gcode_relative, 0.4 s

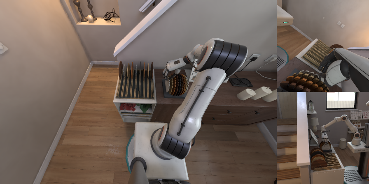R 584 -100 174, 1 5 -100, 0 100 5, 7, tips 21 53 176, 34 81 178, 9 81 178, -14 57 94, -30 55 84. Base. Camera 11 158 811, 54 2 -84, 3 -100 0

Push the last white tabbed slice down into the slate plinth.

G91 G1 X1.3 Y2.7 Z44.9 A0.0 B0.0 C0.0 S14.6
M100 (thumb) -0.6 -3.7 0.3
M100 (index) 0.0 1.9 0.0
M100 (middle) 0.0 2.3 -1.1
